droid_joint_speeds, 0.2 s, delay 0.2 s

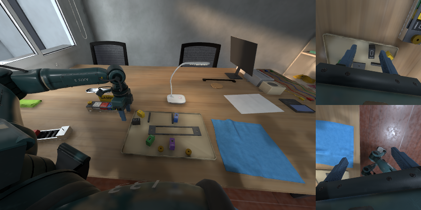R joints 133 85 -111 116 -77 107 -94, 340 -402 976, 0 0 -100, -81 -59 -1, 110. L joints 105 73 -108 116 -88 85 -30, 388 335 851, -1 0 -100, 95 31 -1, 58. Torso joints 290. Base. Head 24 40. Camera 107 35 1228, 70 31 -64, 41 -91 0

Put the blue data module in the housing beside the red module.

[0.00, 0.00, 0.00, 0.00, 0.00, 0.00, 0.00, 0.00, -0.20, -0.95, 0.18, -0.67, 0.14, -0.07, 0.14, 0.47, 0.000, 0.000, 0.000, 0.00, 0.00, 0.00]
